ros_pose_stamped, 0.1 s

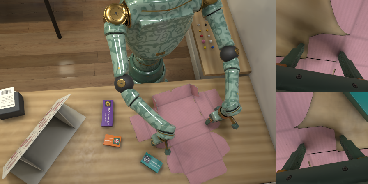R 608 -165 14, -1 4 -100, 6 -100 -4, 81. L 599 162 15, -1 -5 -100, -1 -100 5, 81. Base. Camera 816 -451 1243, -38 20 -91, 33 94 7
right_pose: {position: {x: 0.6076, y: -0.1653, z: 0.0140}, orientation: {x: -0.999, y: -0.029, z: 0.003, w: 0.019}}
right_gripper: {position: 0.0813}
left_pose: {position: {x: 0.5990, y: 0.1618, z: 0.0147}, orientation: {x: 1.000, y: -0.005, z: -0.003, w: 0.026}}
left_gripper: {position: 0.0812}
base: {forward: 0.0000, left: 0.0000, turn_left: 0.000}

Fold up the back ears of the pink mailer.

right_pose: {position: {x: 0.6070, y: -0.1537, z: 0.0102}, orientation: {x: -0.999, y: -0.048, z: 0.005, w: 0.018}}
right_gripper: {position: 0.0808}
left_pose: {position: {x: 0.5988, y: 0.1502, z: 0.0111}, orientation: {x: 0.999, y: -0.024, z: -0.003, w: 0.026}}
left_gripper: {position: 0.0797}
base: {forward: 0.0001, left: 0.0000, turn_left: 0.000}
